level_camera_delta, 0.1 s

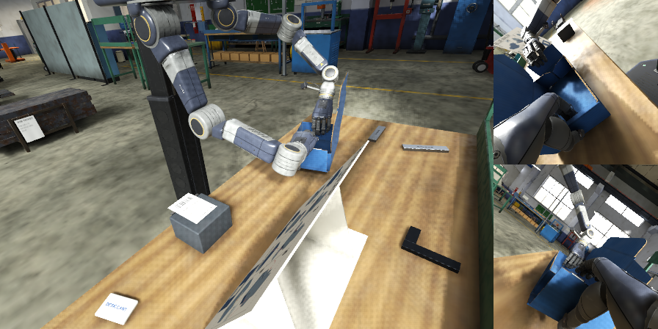R 154 440 759, 25 80 54, 34 -60 73, 93, tips 15 -8 124, 21 100 125, 4 100 126, -12 101 122, -28 99 105. L 268 483 1005, 1 100 4, 44 -4 90, 4, tips 16 -35 124, 21 -54 125, 5 -54 125, -13 -53 121, -28 -52 109. Base. Camera 521, -4 53 85, 100 8 0

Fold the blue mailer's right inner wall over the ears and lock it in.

R505502512500500500499t500501500i500500500m500500500r500500500l500502499 L500501500500499500496t501477490i499510496m499505497r501505498l500501500 B500500500
